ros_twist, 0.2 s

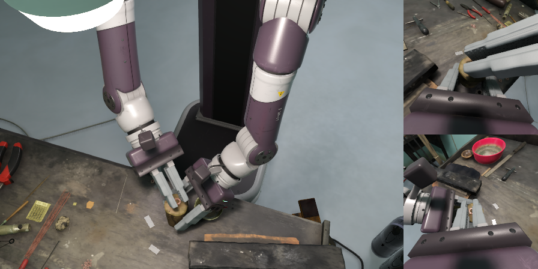R 532 55 98, 50 62 -60, 78 -63 0, 13. L 535 52 34, 56 -56 -62, -71 -71 0, 51. Camera 824 207 791, -54 -18 -82, -32 95 -1

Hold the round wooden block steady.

right_twist: {linear: {x: 0.001, y: 0.001, z: -0.002}, angular: {x: 0.00, y: 0.00, z: 0.00}}
right_gripper: {position: 0.012}
left_twist: {linear: {x: 0.000, y: 0.000, z: 0.000}, angular: {x: 0.00, y: 0.00, z: 0.00}}
left_gripper: {position: 0.045}
